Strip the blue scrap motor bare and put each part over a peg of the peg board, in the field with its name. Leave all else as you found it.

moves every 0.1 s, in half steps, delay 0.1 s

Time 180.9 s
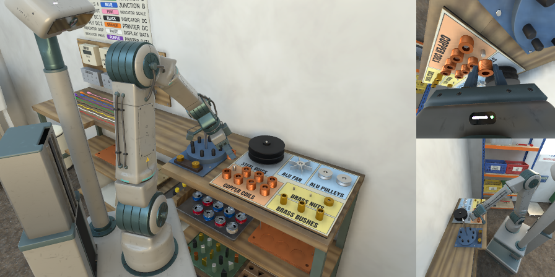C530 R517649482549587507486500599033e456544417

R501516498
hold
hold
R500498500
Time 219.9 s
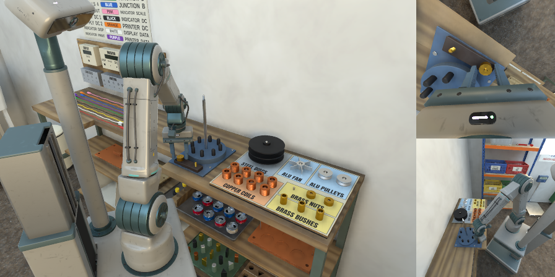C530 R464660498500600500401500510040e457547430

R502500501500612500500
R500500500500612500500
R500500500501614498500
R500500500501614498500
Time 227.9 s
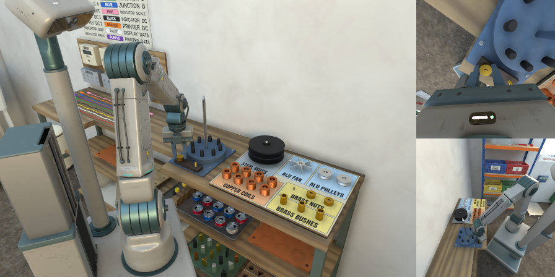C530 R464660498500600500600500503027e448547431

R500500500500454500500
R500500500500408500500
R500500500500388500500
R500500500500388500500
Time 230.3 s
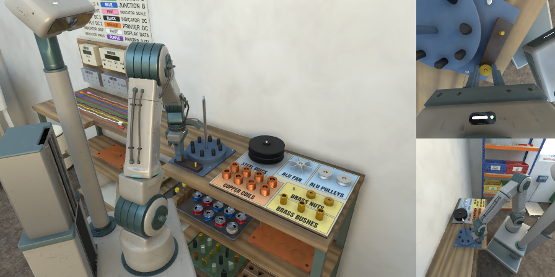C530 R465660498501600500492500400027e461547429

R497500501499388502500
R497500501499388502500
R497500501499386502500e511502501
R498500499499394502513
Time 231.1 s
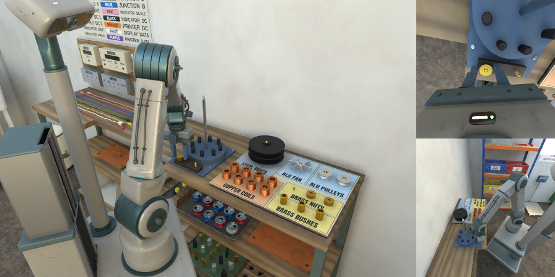C530 R464660498500600500591500459040e466548428

R500500500500608500500
R500500500500612500500
R500500500498614499500
R501500498498614499500
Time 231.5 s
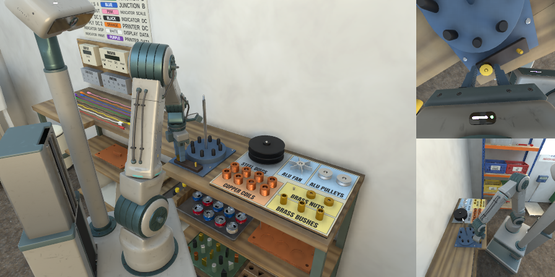C530 R464660498500600500536500407040e463548429

R501500498501614498500
R500498500501612498500
R500498500500612500500
R500500500500612500500
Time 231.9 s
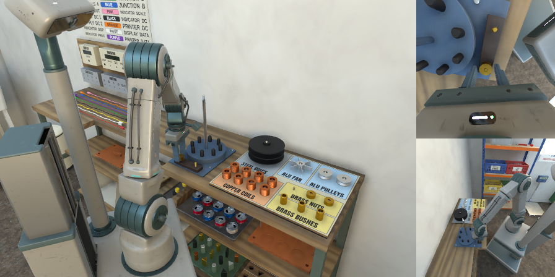C530 R464660498500600500455500411040e460547429

R500500500498614499500
R500500500498614499500
R500500500501612498500
R501500498501612498500
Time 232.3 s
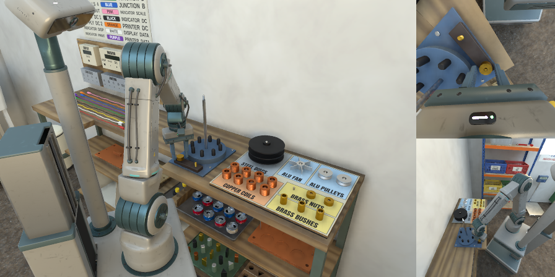C530 R464660498500600500403500474040e458547429

R500500500500614500500
R500500500500614500500
R500500500500612500500
R500500500500612500500
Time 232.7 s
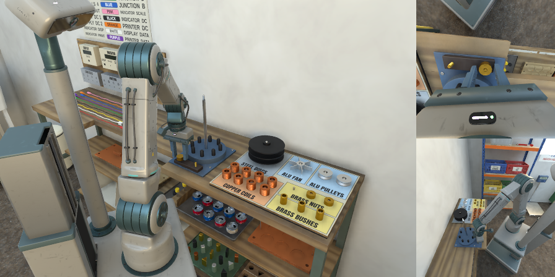C530 R464660498500600500422500563040e456547430

R500500500501612498500
R500500500501612498500e481500502
R500498500500614500500
R500500500500614500500
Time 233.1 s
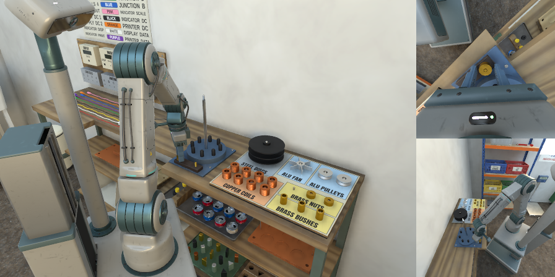C530 R464660498500600500483500599040e454547430

R501500498500612500500
R500500500501612498500
R500500500501614498500
R500500500500614500500
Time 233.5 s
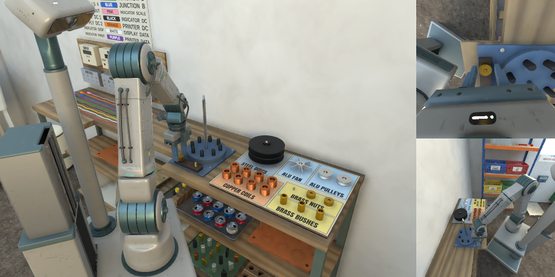C530 R464660498500600500570500571040e451547430

R500500500500612500500
R500498500500606500476
R500500500501572498500
R501500498500536500500
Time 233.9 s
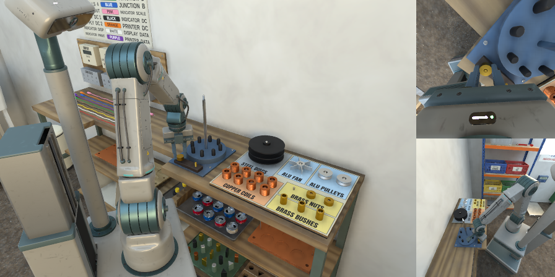C530 R464660498500600500599500511027e449547431

R501500498500514500500
hold
hold
R500500500500456500500
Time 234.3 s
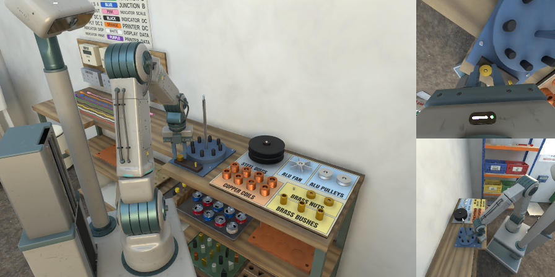C530 R464660498500600500600500502027e449547431

R500500500500412500500
R501500498500394500500
R501500498500394500500
R501500498500394500500
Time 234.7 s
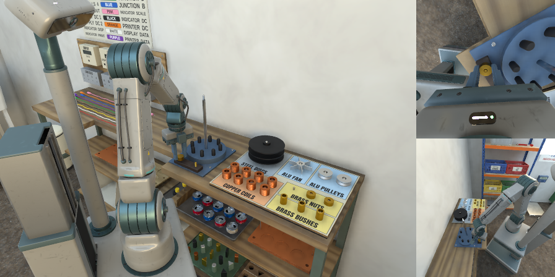C530 R464660498500600500581500558027e450547430

R501500498500394500500
R502500501500394500500
R502500501499394502500
R502500501499392502500
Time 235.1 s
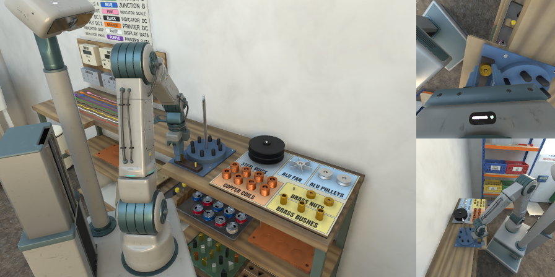C530 R464660498500600500516500599027e453547430

R502500501500392500500
R502500501500394500500
R501500503500394500500e504500502
R501500503500394500500
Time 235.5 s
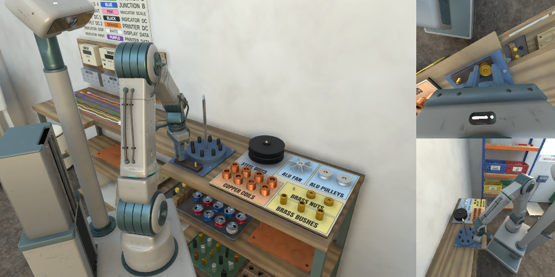C530 R464660498500600500441500581027e455547429

R501500503500394500500
R501500503500394500500
R501500503500394500500
R500500504499394502500
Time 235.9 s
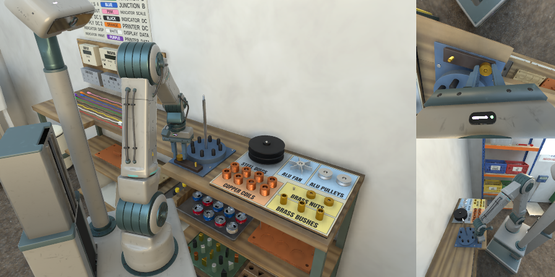C530 R464660498500600500401500516027e456547429

R500500504499394502500
R500500504500394500500
R498500504502394501500
R498500504501392503500
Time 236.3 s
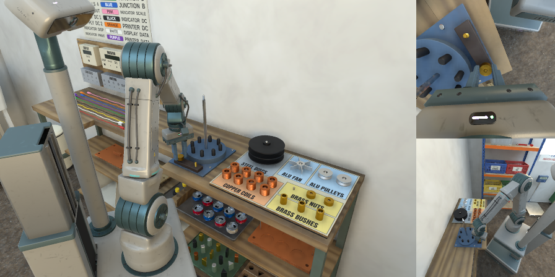C530 R465660498501600500419500442027e459547429

R499498502499400502500
R499496502500438500500
R497492501502476501500
R497494501502496501500
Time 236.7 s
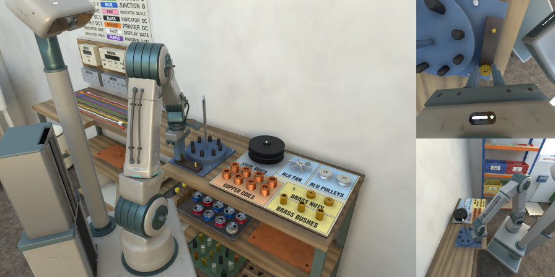C530 R465659498501600500464500407027e461547429

hold
hold
R499486502
R499472502
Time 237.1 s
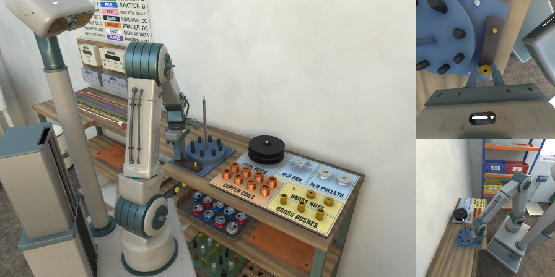C530 R465659498501600500464500407027e461547428

R505452498500504500500
R517444493500508500500
R544458479500518500500
R570480467500526500500
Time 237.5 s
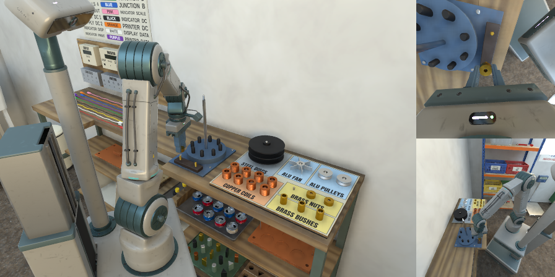C530 R467649497501600500461500408027e458545423

R587494458500534500500
R595500453500536500500
R597502452500536500500
R599502453500538500500
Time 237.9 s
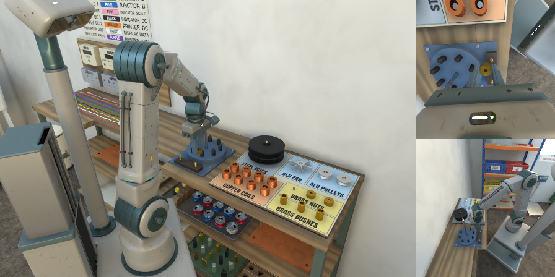C530 R486648488500600500439500420027e459544418

R598500455500538500500
R596500454500536500500
R597502452498536499500
R599502453498538499500
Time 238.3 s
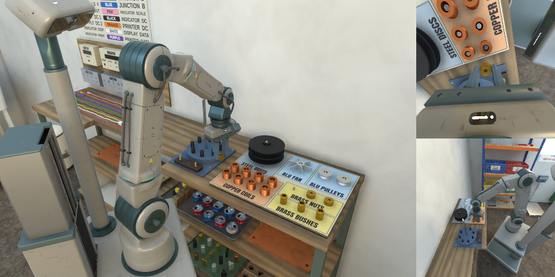C530 R507648478499600500420500440027e463545416

R598500455498538499500
R598500455501536498500e530508512
R598500455501536498500
R596502454500536500500
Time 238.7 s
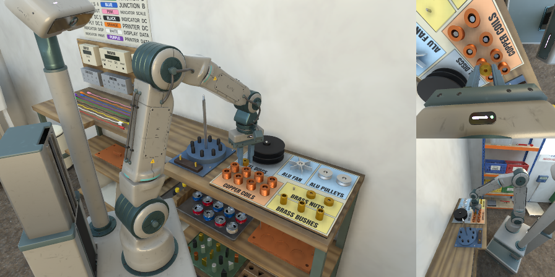C530 R530648467500600500405500468027e471547419

R599502453498538499500
R599502453499538497500
R596502454501536498500
R594506455500536500500
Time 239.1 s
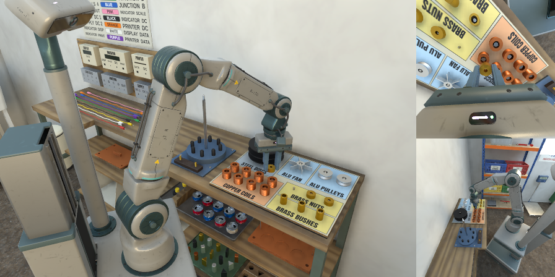C530 R552649457500600500400500495027e482550421

R581520462500530500500
R561534472500524500500
R535536484501514498500
R514530494
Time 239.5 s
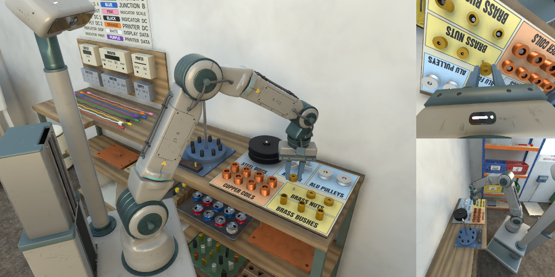C530 R565654451499600500401499512027e491555423

R501516498
hold
hold
hold
R500506500
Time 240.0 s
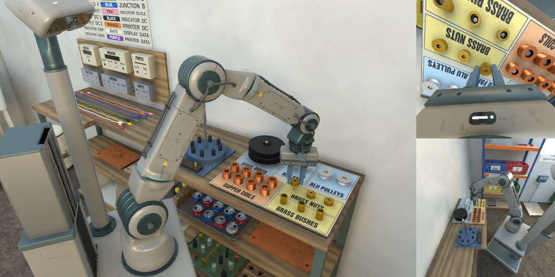C530 R565657450500600501401500513027e493556424

R499514502
R499522502
R500526500
R498524499
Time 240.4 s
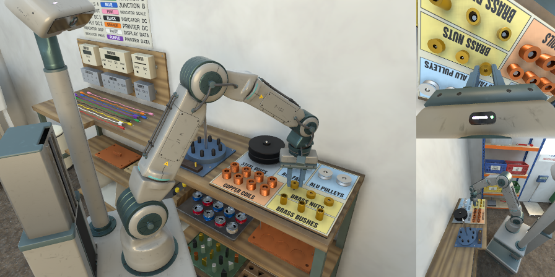C530 R565660450500600500401500513027e494557424

R498518499500500500515
hold
R500502500
hold
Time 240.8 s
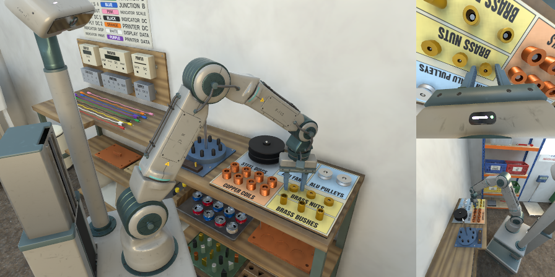C530 R565663450500600500401500513042e495558425

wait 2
R500486500
R500470500
R498444499
R497422496503500499540
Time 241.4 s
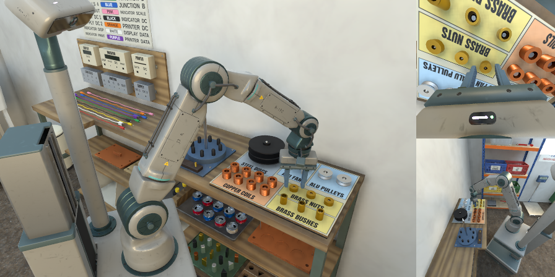C530 R565659450500600500401500513042e494557424

R491406487509500500540
R482400478516500499540
R473400469521500497528
R467404464526500497500
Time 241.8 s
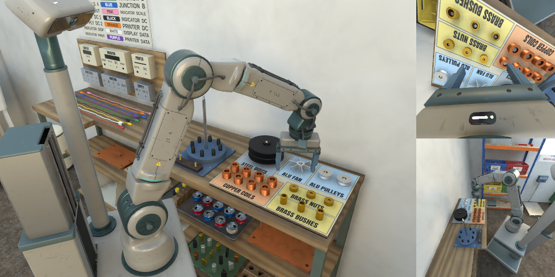C530 R562639447501600509401500513109e485551417

R469414464526500497500
R473426469523500498500
R480448477516500499500
R489468486512500499500
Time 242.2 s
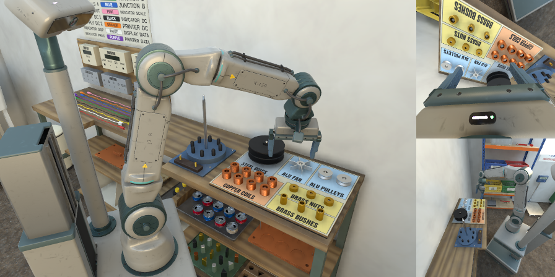C530 R556621440504596526401500513110e471545407

R496486496
hold
R500500500
hold
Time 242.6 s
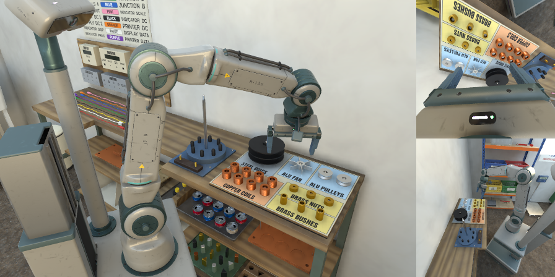C530 R555619439504595530401500513110e468544405

hold
hold
hold
hold
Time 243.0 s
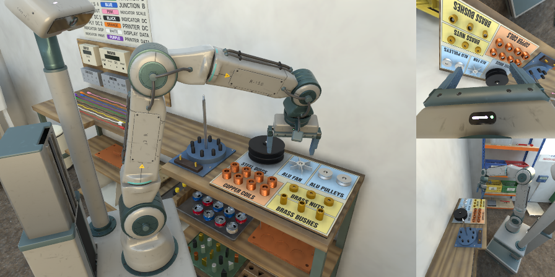C530 R555619439504595529401500513110e468544405

hold
hold
hold
hold
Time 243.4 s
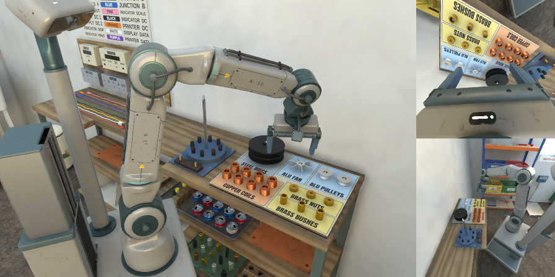C530 R555619439504595529401500513110e468544405

done
